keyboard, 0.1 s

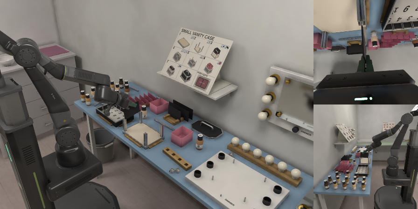R -124 750 1295, 61 56 56, -67 0 74, 2. Base. Camera 908, 0 50 87, 100 0 0

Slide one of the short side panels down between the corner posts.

> d2 f1 w2 k1 j1 x2
